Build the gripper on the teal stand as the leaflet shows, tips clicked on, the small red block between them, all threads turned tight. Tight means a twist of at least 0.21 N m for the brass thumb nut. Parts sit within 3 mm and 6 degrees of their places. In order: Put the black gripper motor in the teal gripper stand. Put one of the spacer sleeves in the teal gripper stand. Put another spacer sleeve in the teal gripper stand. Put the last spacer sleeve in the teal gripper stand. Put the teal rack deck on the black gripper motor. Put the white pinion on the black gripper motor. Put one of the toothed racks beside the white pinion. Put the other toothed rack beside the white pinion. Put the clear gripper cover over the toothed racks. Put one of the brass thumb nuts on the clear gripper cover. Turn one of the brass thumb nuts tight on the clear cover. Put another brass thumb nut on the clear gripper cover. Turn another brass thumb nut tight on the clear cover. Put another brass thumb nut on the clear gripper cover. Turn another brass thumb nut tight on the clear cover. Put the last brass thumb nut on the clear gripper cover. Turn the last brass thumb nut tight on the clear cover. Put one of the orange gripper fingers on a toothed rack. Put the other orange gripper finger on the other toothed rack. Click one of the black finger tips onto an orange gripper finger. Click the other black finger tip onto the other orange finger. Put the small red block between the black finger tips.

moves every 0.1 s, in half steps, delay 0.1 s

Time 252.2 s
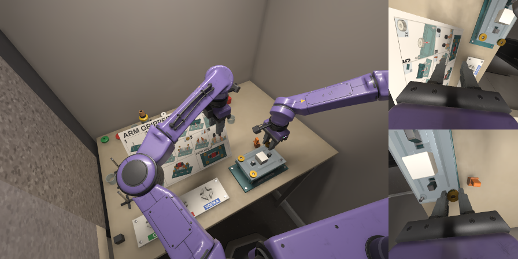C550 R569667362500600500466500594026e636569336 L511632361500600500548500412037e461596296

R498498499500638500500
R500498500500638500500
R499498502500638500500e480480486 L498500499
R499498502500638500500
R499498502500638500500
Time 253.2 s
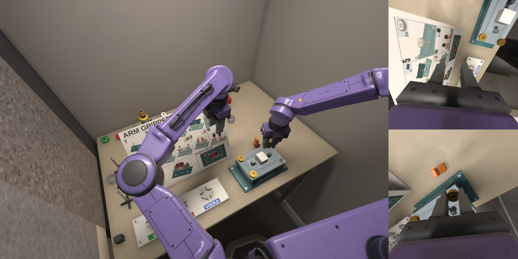C550 R569667362500600500599500489026e628561330 L511632361500600500548500412037e461596296

R499498502501638498500
R500498500501638498500
R502498501501638498500
R502498501500632500500e471486478
R502498501500594500500
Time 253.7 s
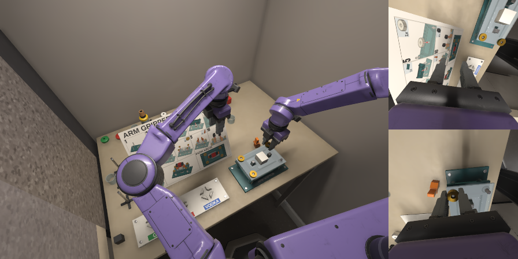C550 R569667362500600500543500410026e621557325 L511632361500600500548500412037e461596296

R502498501500550500500
hold
hold
hold
hold
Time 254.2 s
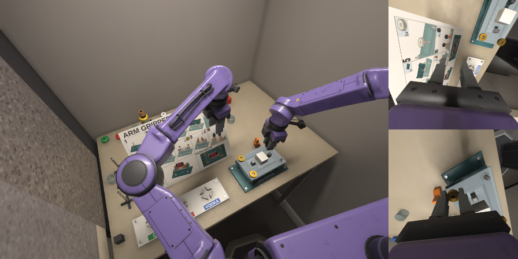C550 R569667362500600500513500401026e618556323 L510632361500600500548500412037e461596296

R500498500500500500511
hold
hold
hold
R500500500500474500500
R500500500500432500500
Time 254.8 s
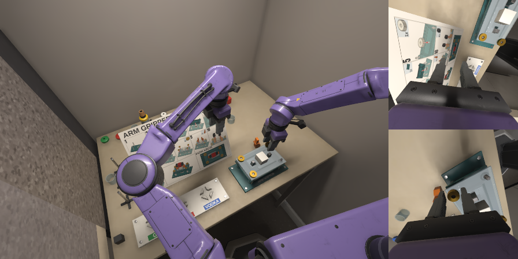C550 R569667363500600500512500401037e618556323 L511632361500600500548500412037e461596296

R500500500500392500500
R502500501501372498500
R502500501500364500500
R500500500500364500500e533520523
R500500500500364500500
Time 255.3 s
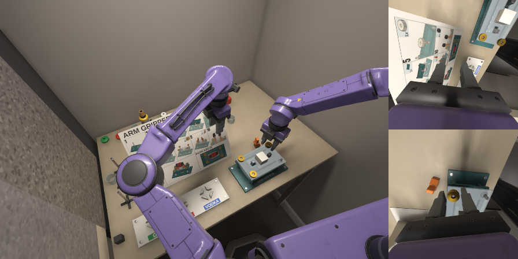C550 R569667363500600500574500433037e625559328 L511632361500600500548500412037e461596296

R500500500500362500500
R500500500500362500500
R500500500500362500500e524520514
R500500500500364500500
R500498500500362500500
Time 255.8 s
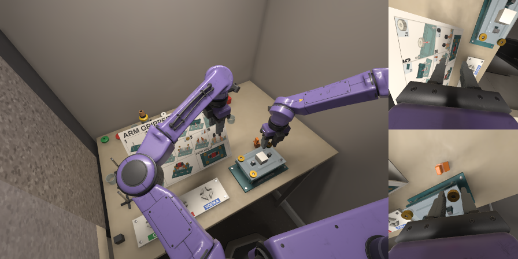C550 R569667363500600500596500528037e631564332 L511632361500600500548500412037e461596296

R500498500500362500500
R500500500500362500500e517514511
R500500500500364500500
R501500498500364500500
R501500498500362500500
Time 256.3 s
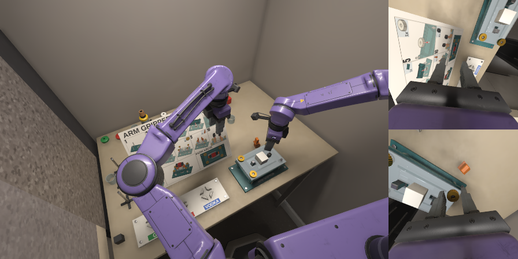C550 R569667363500600500527500596037e635568335 L511632361500600500548500412037e461596296

R500500500500362500500
R500500500500362500500e510512507
R500500500500362500500
R500500500500362500500
R500500500498362499500
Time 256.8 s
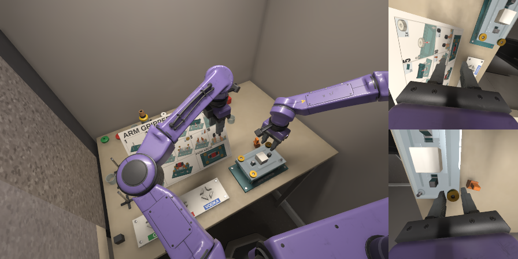C550 R569667363500600501433499574037e638571337 L511632361500600500548500412037e461596296

R500500500498388499500
R500500500500430500500
hold
hold
R500500500500498500463
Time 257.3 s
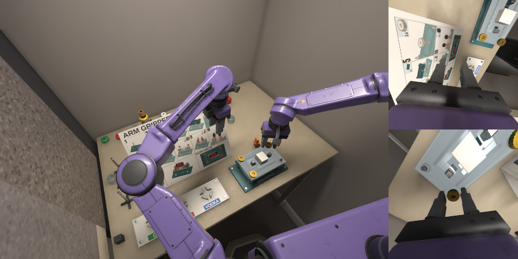C550 R569667363500600500401500513037e640573338 L511632361500600500548500412037e461596296

hold
R500500500
hold
R500500500500524500500
R500500500500568500500e491490495
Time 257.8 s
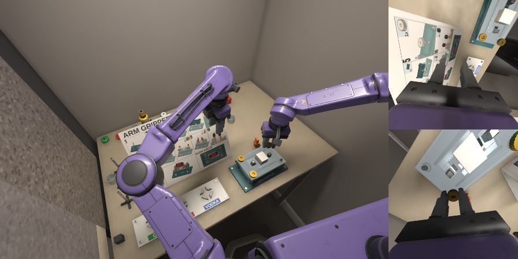C550 R569667363500600500401500512027e640573338 L511632361500600500548500412037e461596296

R500500500500606500500
R500500500500626500500
R500500500500634500500
R500500500500636500500e487486491
R500500500500636500500
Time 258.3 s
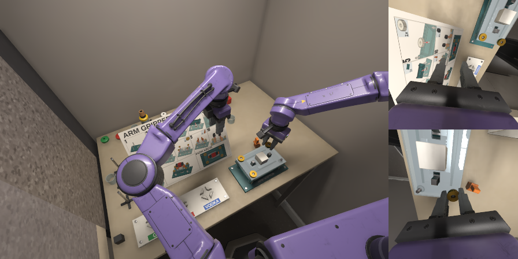C550 R569667362500600500439500579027e638571337 L511632361500600500548500412037e461596296

R500500500500636500500
R500500500500636500500
R500500500500636500500e485482490
R500500500500636500500
R500500500500636500500
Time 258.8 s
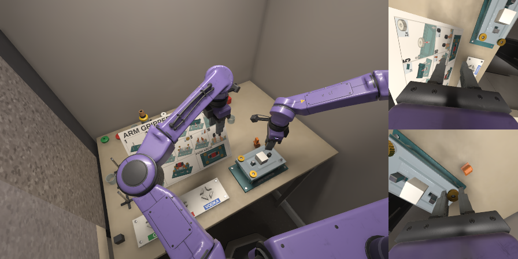C550 R569667362500600500534500594027e636568335 L511632361500600500548500412037e461596296

R499498502500636500500e480480486
R499498502500636500500
R499498502500636500500
R499498502500636500500
R499498502500636500500e473478482
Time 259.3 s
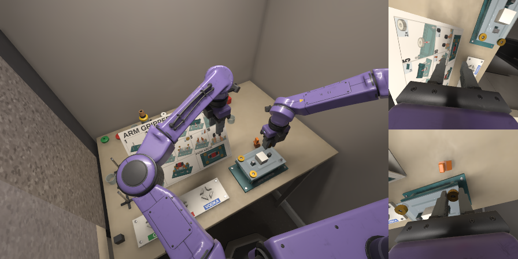C550 R569667362500600500598500522027e631564333 L511632361500600500548500412037e461596296

R499498502500636500500
R499498502500636500500
R500498500501636498500
R500498500501636498500e463476472
R500498500501636498500
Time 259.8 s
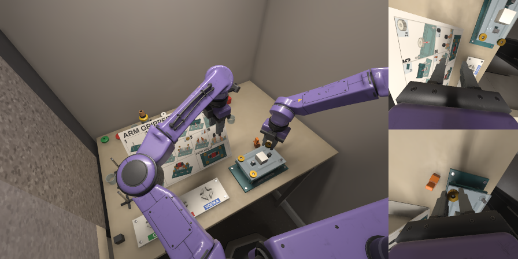C550 R569667362500600500571500430027e626560329 L511632361500600500548500412037e461596296

R500498500501636498500
R500498500501636498500
R500498500500612500500
R500498500500570500500
hold
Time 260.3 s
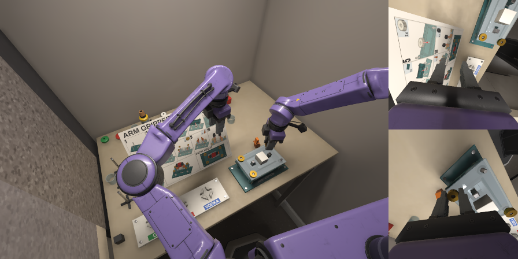C550 R569667362500600500486500401027e618556323 L511632361500600500548500412037e461596296

hold
hold
hold
R500498500500500500510
hold
hold
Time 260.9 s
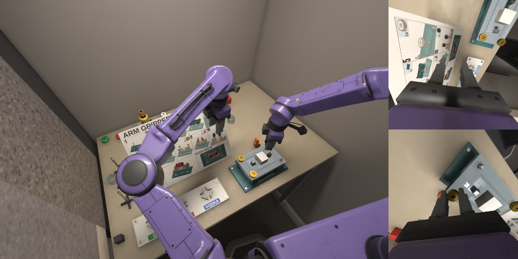C550 R569667362500600500478500402027e617555323 L511632361500600500548500412037e461596296

hold
R500500500500494500500
R500500500500454500500e508502506
R500500500500410500500
R501500498500378500500
